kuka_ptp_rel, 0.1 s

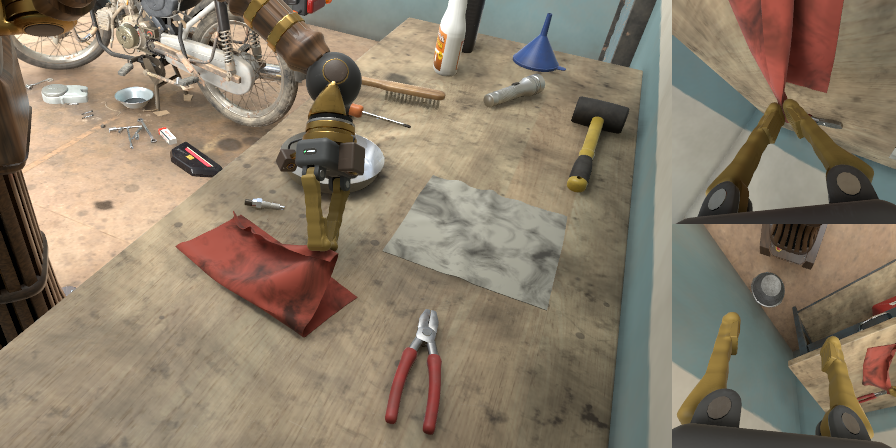R joints 132 12 86 90 130 95 -101, 365 6 249, 0 0 -100, 0 100 0, 100. L joints 130 35 -21 60 50 -48 -34, 611 551 81, 66 -25 -71, -37 72 -59, 1. Torso joints 340. Camera 1127 341 543, -72 32 -61, 34 94 8

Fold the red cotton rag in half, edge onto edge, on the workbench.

L: PTP_REL {A1 -2.51, A2 0.85, A3 1.09, A4 -2.38, A5 0.21, A6 -0.51, A7 -0.15}
L: GRIP(0.0)
